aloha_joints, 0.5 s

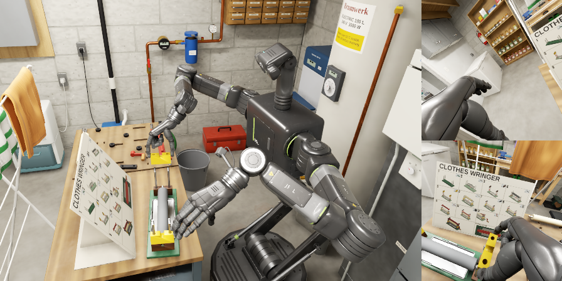R joints 111 50 -94 126 64 -71 106, 474 -108 204, 12 42 -90, 96 -27 0, 49, tips 15 3 124, 15 89 126, 6 45 63, -10 43 56, -22 41 51. L joints 93 72 -62 124 54 -83 59, 495 330 273, 34 7 -94, -92 -18 -35, 96, tips 15 12 123, 21 -106 124, 4 -106 125, -13 -107 122, -28 -104 102. Torso joints 244. Base. Camera 683 844 881, -34 -77 -54, -92 38 3
[1.618, 1.259, -1.088, 2.168, 0.939, -1.448, 1.029, 1.00, 0.015, 0.012, 0.123, 0.021, -0.106, 0.124, 0.004, -0.106, 0.125, -0.013, -0.107, 0.122, -0.028, -0.104, 0.102, 1.937, 0.880, -1.633, 2.195, 1.109, -1.235, 1.852, 0.51, 0.015, 0.003, 0.124, 0.015, 0.089, 0.126, 0.006, 0.045, 0.063, -0.010, 0.043, 0.056, -0.022, 0.041, 0.051, 0.244, 0.000, 0.000, 0.000]

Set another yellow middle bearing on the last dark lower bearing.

[1.618, 1.258, -1.089, 2.168, 0.939, -1.448, 1.029, 1.00, 0.015, 0.012, 0.123, 0.021, -0.106, 0.124, 0.004, -0.106, 0.125, -0.013, -0.107, 0.122, -0.028, -0.104, 0.102, 1.892, 0.837, -1.650, 2.189, 1.034, -1.230, 1.902, 0.35, 0.015, 0.018, 0.124, 0.016, 0.074, 0.126, 0.006, 0.045, 0.063, -0.010, 0.043, 0.056, -0.021, 0.041, 0.052, 0.244, 0.000, 0.000, 0.000]
